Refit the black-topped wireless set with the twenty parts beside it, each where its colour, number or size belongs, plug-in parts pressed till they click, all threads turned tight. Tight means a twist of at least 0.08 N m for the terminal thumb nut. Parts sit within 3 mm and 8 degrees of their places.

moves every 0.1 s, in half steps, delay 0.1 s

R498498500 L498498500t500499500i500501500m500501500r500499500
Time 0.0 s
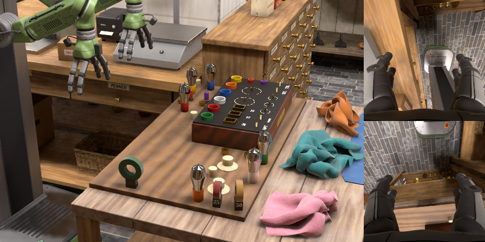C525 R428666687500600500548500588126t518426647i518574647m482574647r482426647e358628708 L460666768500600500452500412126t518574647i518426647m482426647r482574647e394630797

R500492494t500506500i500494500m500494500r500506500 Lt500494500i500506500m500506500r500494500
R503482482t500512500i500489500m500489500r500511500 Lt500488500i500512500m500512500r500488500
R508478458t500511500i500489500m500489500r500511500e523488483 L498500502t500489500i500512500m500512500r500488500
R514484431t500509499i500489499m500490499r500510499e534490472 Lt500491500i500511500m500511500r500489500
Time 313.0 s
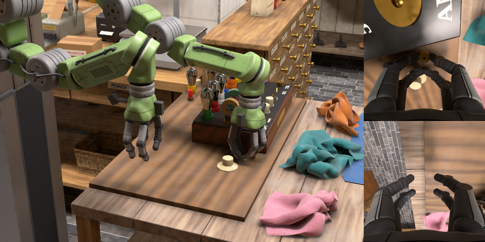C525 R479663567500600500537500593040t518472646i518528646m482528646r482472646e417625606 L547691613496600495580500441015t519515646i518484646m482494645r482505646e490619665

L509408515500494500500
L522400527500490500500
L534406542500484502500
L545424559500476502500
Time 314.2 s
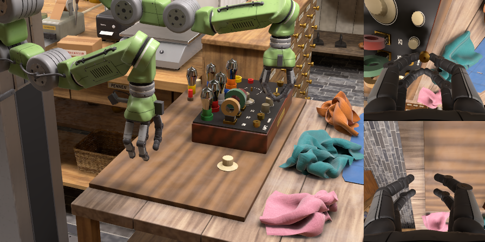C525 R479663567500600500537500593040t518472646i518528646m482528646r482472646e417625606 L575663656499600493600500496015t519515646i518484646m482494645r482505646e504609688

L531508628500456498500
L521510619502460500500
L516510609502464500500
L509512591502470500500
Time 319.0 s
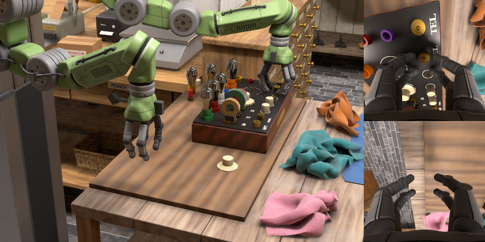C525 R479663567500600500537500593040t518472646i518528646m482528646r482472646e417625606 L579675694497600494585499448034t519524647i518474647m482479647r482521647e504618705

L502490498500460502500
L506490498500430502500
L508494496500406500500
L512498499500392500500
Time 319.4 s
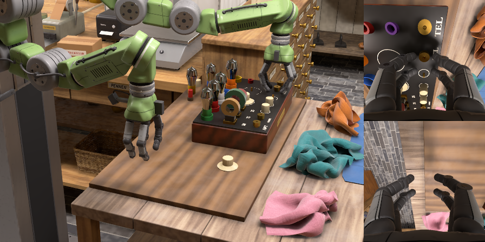C525 R479663567500600500537500593040t518472646i518528646m482528646r482472646e417625606 L580674694498600493596500472032t519524647i518476646m482477646r482523647e504617705

L512498501500388500500
L514496507500386500500
L510498509500388500500
L509498511500388498500
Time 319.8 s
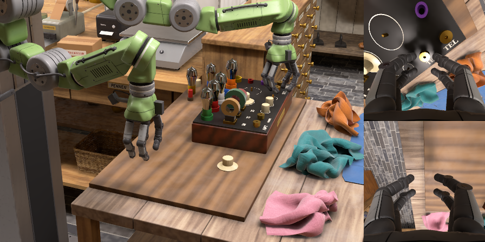C525 R479663567500600500537500593040t518472646i518528646m482528646r482472646e417625606 L583674694503600494588500548031t519524647i518476646m482477646r482523647e504614705

L505500512500386498500
L503500512500396500500
L501500512500414500500
L500500508500442500500t500495500i500505500m500505500r500495500
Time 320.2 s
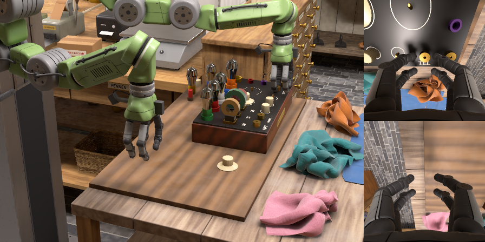C525 R479663567500600500537500593040t518472646i518528646m482528646r482472646e417625606 L586674697507600498521500598031t519524647i518476646m482477646r482523647e504611705

L498500504500472500500
Lt500495500r500495500
Lt500495500i500505500m500505500r500494500
Lt500495500i500505500m500505500r500495500
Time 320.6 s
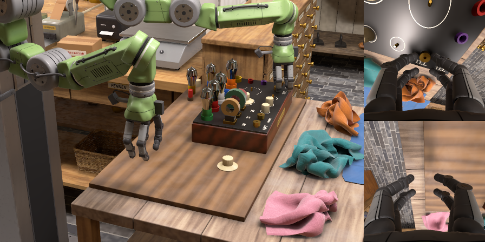C525 R479663567500600500537500593040t518472646i518528646m482528646r482472646e417625606 L586674698507600500502500600022t519519647i518481646m482481646r482519647e504611705

Lt500500499i500505500r500495500
Lt500501499i500500499m500505500r500494500
Li500500499m500505500
Li500499500m500505500r500494500
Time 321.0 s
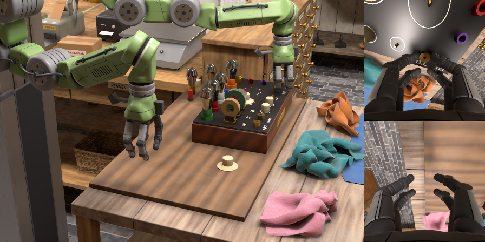C525 R479663567500600500537500593040t518472646i518528646m482528646r482472646e417625606 L586674698507600500502500600020t519519647i518483647m482487647r482512647e504611705

Lm500505500r500494500
Lm500505500r500494499
Lm500505500r500496500
Lt500497499i500505498m500504498r500495498
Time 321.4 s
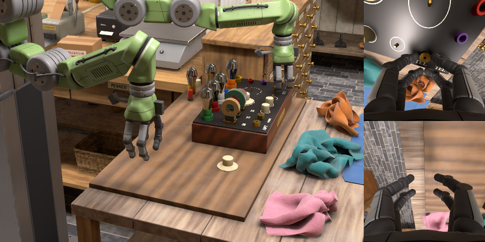C525 R479663567500600500537500593040t518472646i518528646m482528646r482472646e417625606 L586674698507600500502500600021t519519646i518482647m482492647r482507647e504611705

Lt500491497i500514495m500512494r500487494
Lt500486495i500521492m500519490r500480489
Lt500485494i500521491m500520489r500479488
L496496498500514500500
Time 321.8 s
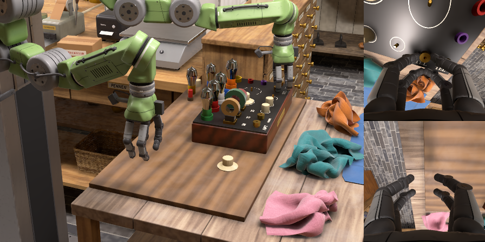C525 R479663567500600500537500593040t518472646i518528646m482528646r482472646e417625606 L586674698507600500502500600016t519517646i518485646m482494646r482504646e504611705

L494498496500540500500
L494500492500570500500
L491500487500594500500
L489498487500608500500
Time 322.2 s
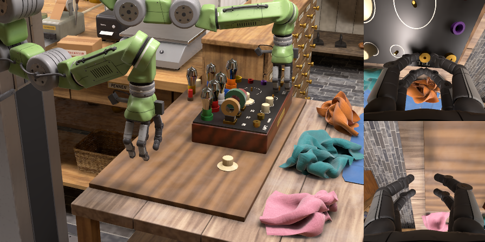C525 R479663567500600500537500593040t518472646i518528646m482528646r482472646e417625606 L585675696506600497545500589015t519516646i518485646m482494646r482504646e504612705

L487498489500612500500
L484498491500614500500
L482498493498614500500
L482498497498614500500
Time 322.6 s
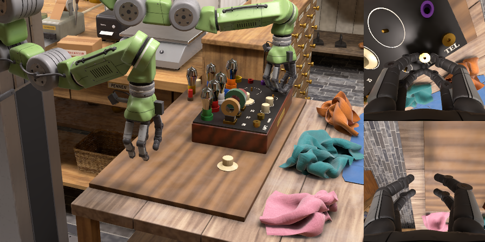C525 R479663567500600500537500593040t518472646i518528646m482528646r482472646e417625606 L583675694502600494592500539015t519516646i518485646m482494646r482504646e504614705

L482498501500612500500
L484498503500604498500
L486498503500588498500
L490498503500560500500
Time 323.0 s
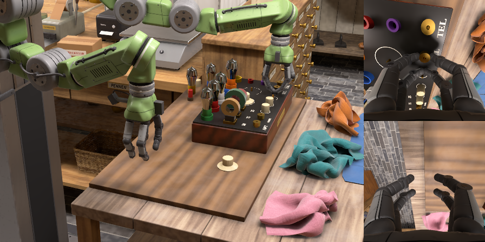C525 R479663567500600500537500593040t518472646i518528646m482528646r482472646e417625606 L579675694497600494591500458015t519516646i518485646m482494646r482504646e504616705

L494498502500528500500
hold
hold
Lt500490496i500516494m500515492r500484492
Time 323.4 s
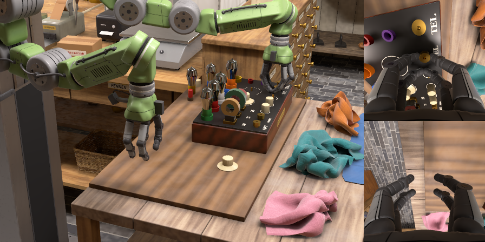C525 R479663567500600500537500593040t518472646i518528646m482528646r482472646e417625606 L579674694496600494585500448017t519517646i518484647m482493646r482505647e504617705

Lt500497499i500506499m500505498r500494498
Lt500501500i500499500m500499500r500501500
Lt500501500m500499500r500501500
Lt500502500i500499500m500499500r500502500
Lt500502500i500498500m500498500r500502500
Lt500506500i500495500m500493500r500507500
Lt500507500i500491500m500486500r500514500
Lt500505500i500494500m500487500r500515500
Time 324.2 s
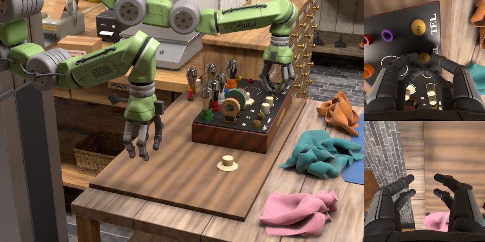C525 R479663567500600500537500593040t518472646i518528646m482528646r482472646e417625606 L579675694496600494585500448026t519522646i518479646m482488646r482510647e504617705

Lt500501500i500498500
L498498500500496500500t500499500i500501500
L500494498500474500500m500498500
L504492496500446500500i500501500
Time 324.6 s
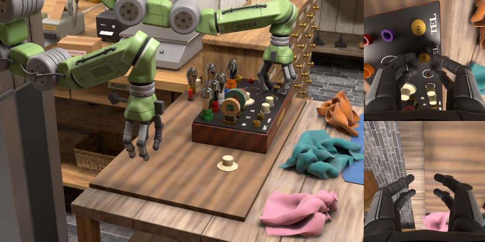C525 R479663567500600500537500593040t518472646i518528646m482528646r482472646e417625606 L579675694497600494587500450033t519524646i518476647m482477646r482523647e504616705

L508492496500416500500
L512496499500398500500
L512498503500388500500
L512498505500386500500
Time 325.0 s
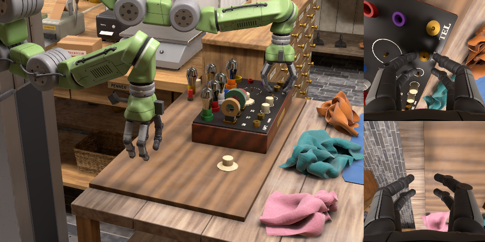C525 R479663567500600500537500593040t518472646i518528646m482528646r482472646e417625606 L582674694500600493600500509032t519524646i518476647m482477646r482523647e504614705

L512498507500386500500
L510498509500388500500
L507498512500388500500
L505500514500390500500
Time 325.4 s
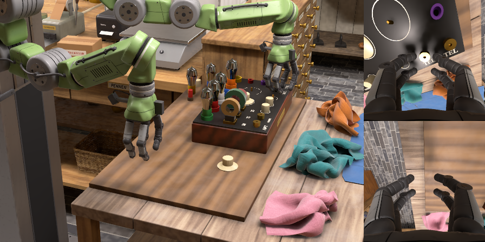C525 R479663567500600500537500593040t518472646i518528646m482528646r482472646e417625606 L585674695505600496562500579032t519524646i518476647m482477646r482523647e504611705

L503500512500404498500
L499500510500426498500t500499501i500503500m500502500r500497500
L496500506500458500500t500496501i500505500m500504500r500495500
Lm500504500r500495500
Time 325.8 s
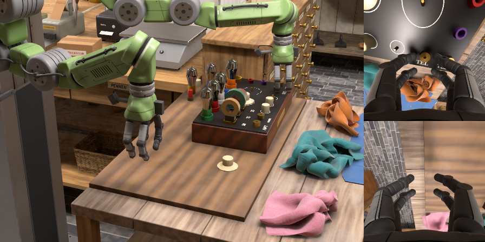C525 R479663567500600500537500593040t518472646i518528646m482528646r482472646e417625606 L586674698507600499509500600031t519524646i518477647m482477646r482523647e504609705

L496498500500498500500t500494500i500505500m500504500r500495500
Lt500494500i500505500m500504500r500495500
Lt500494500i500505500m500504500r500495500
Lt500500499i500502500m500504500r500495500
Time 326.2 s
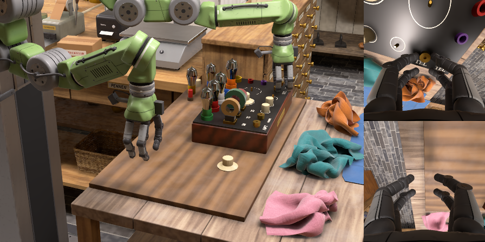C525 R479663567500600500537500593040t518472646i518528646m482528646r482472646e417625606 L586674698507600500502500600020t519518647i518482647m482482646r482517647e504609705

Li500500499m500504500r500495500
Lm500504500r500495500
L498498500m500504500r500495500
Lm500505500r500494500
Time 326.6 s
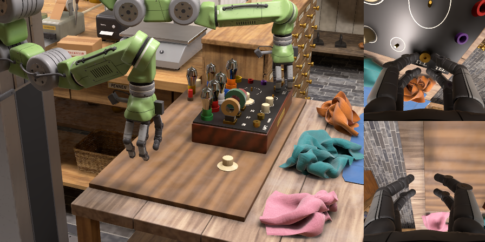C525 R479663567500600500537500593040t518472646i518528646m482528646r482472646e417625606 L586674698507600500502500600021t519519647i518483646m482486646r482511647e504609705

Li500499500m500505500r500494500
Lm500505500
Lm500505500
Lm500501500r500498499
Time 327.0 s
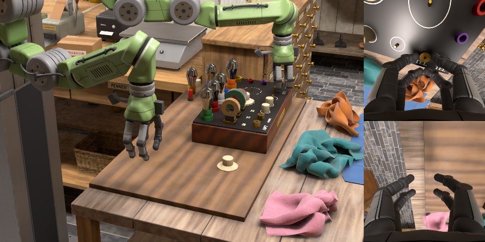C525 R479663567500600500537500593040t518472646i518528646m482528646r482472646e417625606 L586674698507600500502500600021t519519646i518482646m482491647r482506647e504609705

Lt500494498i500508498m500508496r500490495
Lt500488496i500516494m500516492r500482491
Lt500485494i500521491m500521488r500478487
L496498500500504500500i500519492m500520489r500479488
L496498496500526500500t500486494i500519492m500521489r500479488
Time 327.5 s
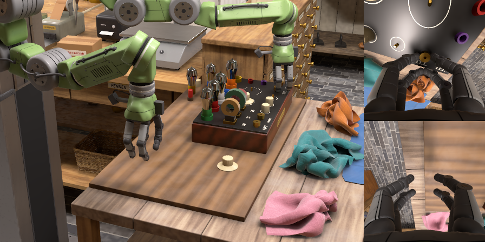C525 R479663567500600500537500593040t518472646i518528646m482528646r482472646e417625606 L586674698507600500502500600017t519517646i518484646m482493646r482503646e504609705

L494498492500554500500
Re504498498 L493498490500582500500i500519492e502518498
Re502496498 L491498487500602500500e502518500
L487498487500612500500
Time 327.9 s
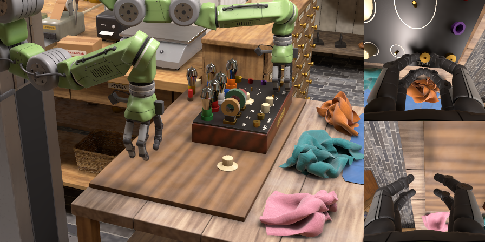C525 R479663567500600500537500593040t518472646i518528646m482528646r482472646e417624606 L585675696506600497545500589015t519516646i518485645m482493646r482503646e504612705

L485498489500614500500
L482498493500614500500
L482498495500612500500
L482498499500612500500
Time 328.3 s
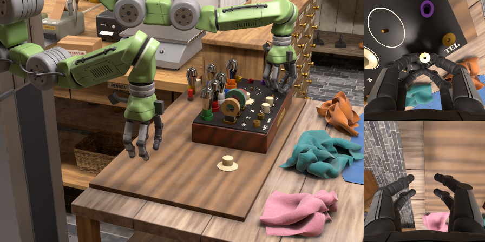C525 R479663567500600500537500593040t518472646i518528646m482528646r482472646e417624606 L583675694502600494592500539015t519516646i518485645m482493646r482503646e504614705

L482498501500610500500
L484498503500596498500
L488498503500576500500
L494498502500544500500
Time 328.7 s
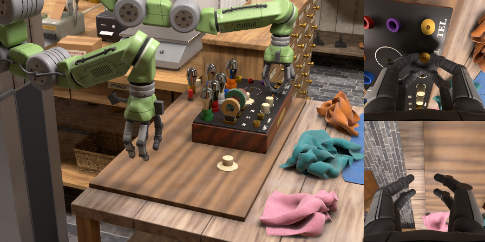C525 R479663567500600500537500593040t518472646i518528646m482528646r482472646e417624606 L580675694498600494594500465015t519516646i518485646m482493646r482503646e504616705

hold
L498498500
hold
Lt500491497i500515494m500516493r500484492
Lt500497499i500505499m500506498r500494498
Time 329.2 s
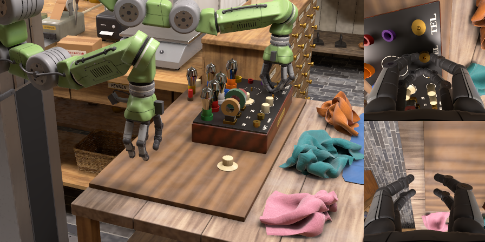C525 R479663567500600500537500593040t518472646i518528646m482528646r482472646e417624606 L579675694496600494585500447016t519516646i518484646m482493646r482504646e504616705

Lt500501500i500499500m500499500r500501500
Lt500501500i500499500r500501500
Lt500502499i500499499m500498499r500502499
Lt500502500i500499500
Lt500506500i500495500m500493500r500507500
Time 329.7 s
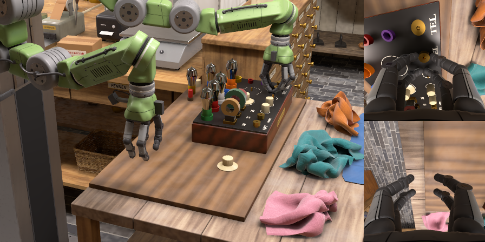C525 R479663567500600500537500593040t518472646i518528646m482528646r482472646e417624606 L579675694496600494585500448021t519518645i518481646m482490646r482506646e504616705

Lt500507501i500491500m500487500r500514500
Lt500505501i500493501m500488501r500516501
Lt500501500i500497500r500512500
L498498500500496500500t500499500i500502500m500496500
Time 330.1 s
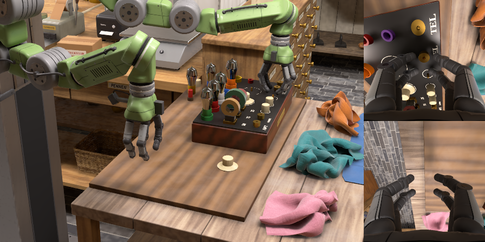C525 R479663567500600500537500593040t518472646i518528646m482528646r482472646e417624606 L579675694496600494585500448034t519524646i518474647m482479647r482521647e504616705

L500494498500474500500m500498500
L504492498500446500500i500502500
L506494498500416500500
L510496499500398500500
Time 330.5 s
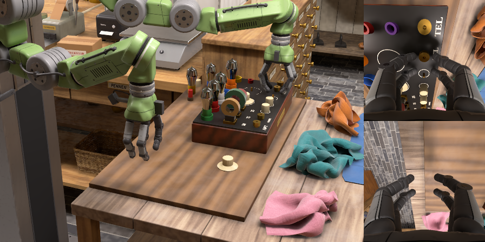C525 R479663567500600500537500593040t518472646i518528646m482528646r482472646e417624606 L581674694498600493598500480031t519523646i518476646m482477646r482523646e504615705

L512498501500390500500
L514496503500386498500
L512496507500386498500
L510498509500388500500
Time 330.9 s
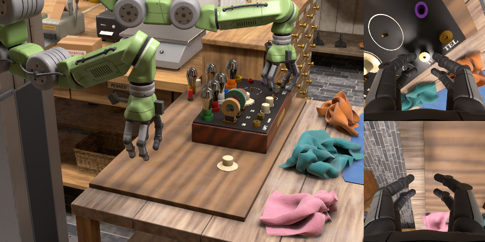C525 R479663567500600500537500593040t518472646i518528646m482528646r482472646e417624606 L584674694504600494582500557031t519523646i518476646m482477646r482523646e504612705

Re504498498 L507500512500388500500e504492500
L505500514500390500500
L501500512500404500500
L499500510500424500500t499498500i500502500m500502500r500498500
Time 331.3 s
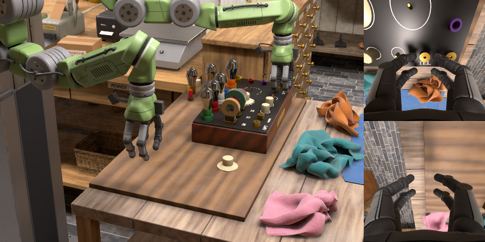C525 R479663567500600500537500593040t518472646i518528646m482528646r482472646e417624606 L586674697506600498528500596031t519523646i518476646m482477646r482523646e504611705

L498500506500458498500t499496500i500504500m500505500r500496500
L498498502500484498500i500504500r500496500
Lt500496500i500504500m500505500r500496500
Lt500496500i500504500m500505500r500496500
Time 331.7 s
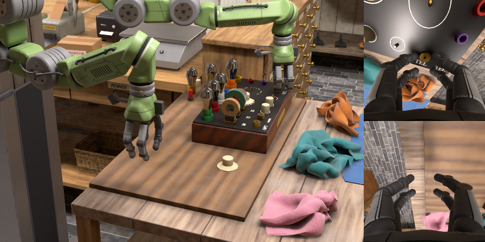C525 R479663567500600500537500593040t518472646i518528646m482528646r482472646e417624606 L586674698507600500501500600023t518519646i518480646m482482646r482519646e504610705

Li500504500m500505500r500496500
Lt500501500i500504500m500505500r500496500
Li500504500m500505500r500496500
Li500499500m500505500r500496500
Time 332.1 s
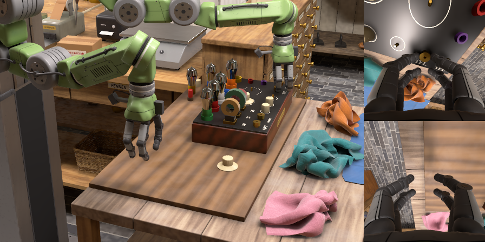C525 R479663567500600500537500593040t518472646i518528646m482528646r482472646e417624606 L586674698507600500502500600019t518519646i518484647m482487647r482515646e504610705

Li500499500m500505500r500496500
Lm500505500r500496500
Lm500505500r500496500
Lm500505500r500495500
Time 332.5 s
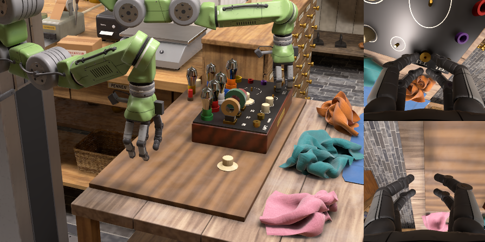C525 R479663567500600500537500593040t518472646i518528646m482528646r482472646e417624606 L586674698507600500502500600020t518519646i518483647m482493647r482510646e504610705

Lm500503500r500495500
Lr500495500
Lt500497499i500505498m500506497r500495497
Lt500491497i500514495m500514493r500488494
Lt500496500i500504500m500502499r500497499
Lt500497499i500505498m500508496r500492497
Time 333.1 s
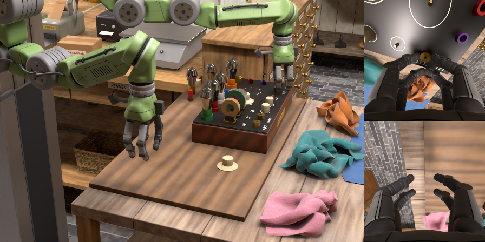C525 R479663567500600500537500593040t518472646i518528646m482528646r482472646e417624606 L586674698507600500502500600017t518518646i518485646m482495647r482507647e504610705

Lt500492497i500513495m500515493r500484493
L496500500500504500500t500486494i500520490m500522487r500478488
L496500498500528500500i500520491m500522488
L494500494500556500500m500522488r500478488
L493500490500582500500
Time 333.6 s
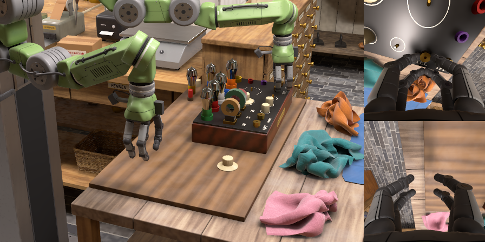C525 R479663567500600500537500593040t518472646i518528646m482528646r482472646e417624606 L586674697507600499515500599015t518517646i518486646m482496646r482506646e504610705

L491500487500602500500
L487500487500612500500
L485500489500614500500
L484498493500614500500
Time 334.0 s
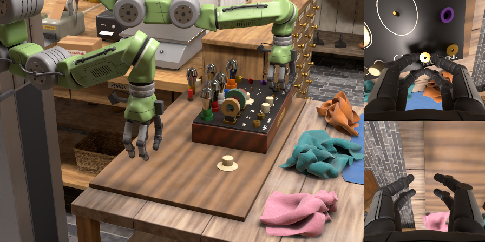C525 R479663567500600500537500593040t518472646i518528646m482528646r482472646e417624606 L584674694505600495576500565015t518517646i518486646m482496646r482506646e504613705

L482498495500614500500
L482498499500614500500
L484498501500610500500
L486498503500594500500
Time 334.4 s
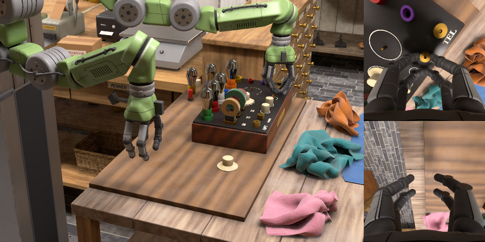C525 R479663567500600500537500593040t518472646i518528646m482528646r482472646e417624606 L581675694499600493599500489015t518516645i518486646m482496646r482506646e504615705

L490498503500574498500
L494498502498544498500
hold
L500498500500502500500
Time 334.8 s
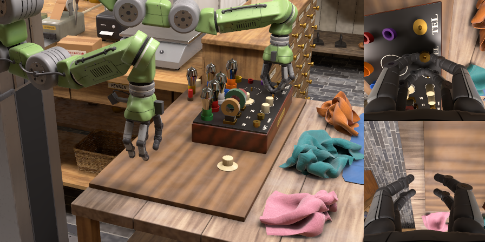C525 R479663567500600500537500593040t518472646i518528646m482528646r482472646e417624606 L579674694497600494585500447015t518516645i518485646m482496646r482506646e504616705

hold
hold
Lt500491497i500516494m500517492r500483492
Lt500497499i500506498m500506498r500494498
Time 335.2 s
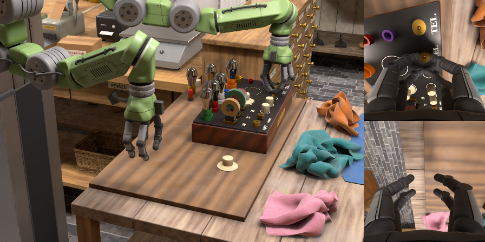C525 R479663567500600500537500593040t518472646i518528646m482528646r482472646e417624606 L579674694496600494585500447016t518516646i518485646m482495647r482506647e504616705

Lt500501500i500499500m500499500r500501500
Lt500501500i500499500r500501500
Lt500502500i500499500m500498499r500502499
Lt500503500i500499500
Lt500506501i500496500m500493500r500507500
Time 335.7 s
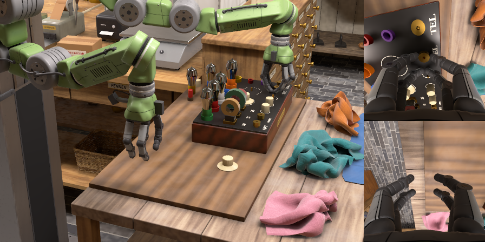C525 R479663567500600500537500593040t518472646i518528646m482528646r482472646e417624606 L579675694496600494585500447020t518518646i518482647m482493646r482508646e504616705

L496498500t500508500i500492499m500486500r500514500
Lt500505501i500492500m500485501
Lt500501500i500497500m500489500r500509500
L498498500500496500500i500501500
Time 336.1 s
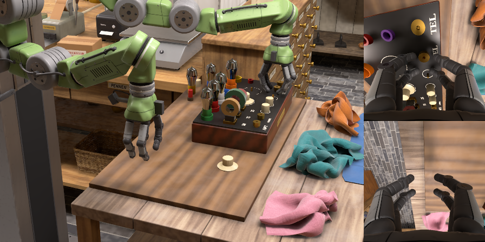C525 R479663567500600500537500593040t518472646i518528646m482528646r482472646e417624606 L579675694496600494585500448035t518525646i518474646m482479647r482521646e504616705

L500494498500474500500i500502500
L504492498500446500500r500501500
L508492496500416500500
L510496499500398500500
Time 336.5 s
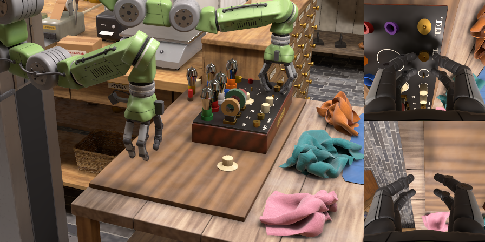C525 R479663567500600500537500593040t518472646i518528646m482528646r482472646e417624606 L580674694498600493596500471032t518524646i518476646m482477646r482523646e504615705

L512498501500390500500e502492500
L512500505500388500500e500494500
L514498507500386498500e502492500
L512496509500386498500e504492500
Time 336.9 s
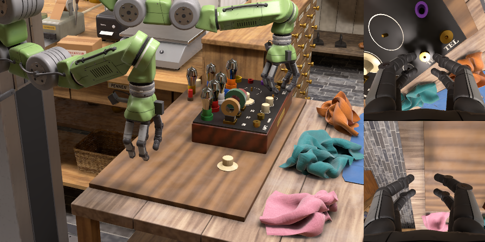C525 R479663567500600500537500593040t518472646i518528646m482528646r482472646e417624606 L584674694504600494583500556032t518524646i518476646m482477646r482523646e504612705

L507500512500386500500e504490500
Re504510496 L503500514500390500500e504488500
L501500512500404500500e504488500
Re504508498 L499502510500426500500t500498500i500502500m500502500r500498500e502488498
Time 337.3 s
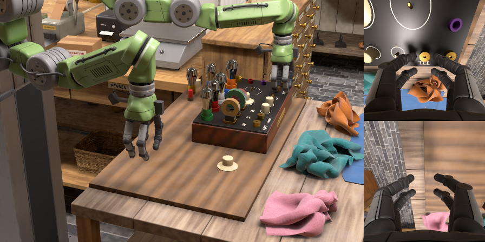C525 R479663567500600500537500593040t518472646i518528646m482528646r482472646e417624606 L586674697506600498528500596032t518524646i518476646m482477646r482523646e504611705

L498498506500458498500t500496500i500504500m500505500r500496500
Lr500496500
L496498500500498500500t500496500i500504500m500505500r500496500
Lt500496500i500504500m500505500r500496500
